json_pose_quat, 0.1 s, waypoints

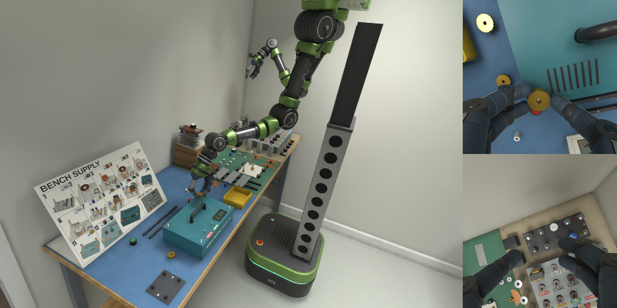R 534 -265 1243, 37 -4 -93, -26 -96 -6, 42, tips 0 -30 145, 12 29 147, -12 29 146. L 329 627 897, 0 0 -100, 31 95 0, 21, tips 0 20 145, 12 -18 146, -12 -18 146. Base. Camera -145 1383 1556, 37 -81 -46, -88 -46 9
{"right": {"position": [0.534, -0.265, 1.243], "rotation": [0.006, -0.973, 0.133, -0.190], "gripper": 0.042, "thumb": [0.000, -0.030, 0.145], "index": [0.012, 0.029, 0.147], "middle": [-0.012, 0.029, 0.146]}, "left": {"position": [0.329, 0.627, 0.897], "rotation": [0.001, -0.156, -0.988, 0.000], "gripper": 0.021, "thumb": [0.000, 0.020, 0.145], "index": [0.012, -0.018, 0.146], "middle": [-0.012, -0.018, 0.146]}, "base": [0.000, 0.000, 0.000]}

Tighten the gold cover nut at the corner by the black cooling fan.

{"right": {"gripper": 0.041}, "left": {"position": [0.329, 0.627, 0.901], "rotation": [0.000, -0.150, -0.989, -0.001], "gripper": 0.026, "thumb": [0.000, 0.022, 0.145], "index": [0.012, -0.021, 0.146], "middle": [-0.012, -0.021, 0.146]}, "base": [0.000, -0.001, 0.000]}
